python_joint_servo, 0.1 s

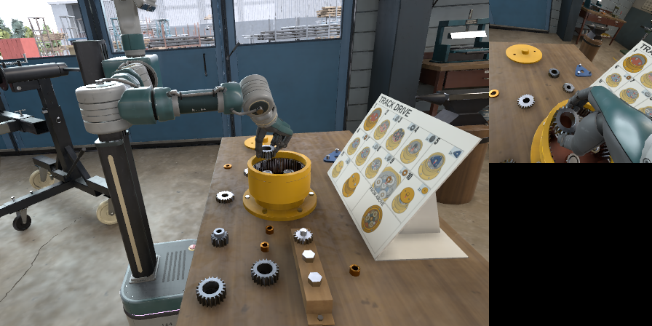R joints 101 91 -102 95 124 -66 -32, 442 -388 148, -17 27 -95, 83 56 1, 45, tips 15 17 124, 25 77 125, 7 78 125, -10 43 56, -22 42 51. Torso joints 634. Base. Camera 294 -1157 453, 10 91 -40, 99 -13 -6
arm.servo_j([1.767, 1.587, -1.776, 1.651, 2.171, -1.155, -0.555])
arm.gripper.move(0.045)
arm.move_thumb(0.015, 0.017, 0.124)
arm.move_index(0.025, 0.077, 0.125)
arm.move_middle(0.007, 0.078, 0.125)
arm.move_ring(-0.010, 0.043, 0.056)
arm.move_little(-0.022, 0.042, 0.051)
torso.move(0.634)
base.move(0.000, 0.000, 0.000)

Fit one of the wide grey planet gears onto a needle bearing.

arm.servo_j([1.750, 1.590, -1.785, 1.643, 2.179, -1.140, -0.579])
arm.gripper.move(0.030)
arm.move_thumb(0.020, 0.062, 0.106)
arm.move_index(0.021, 0.051, 0.118)
arm.move_middle(0.006, 0.055, 0.117)
arm.move_little(-0.021, 0.042, 0.051)
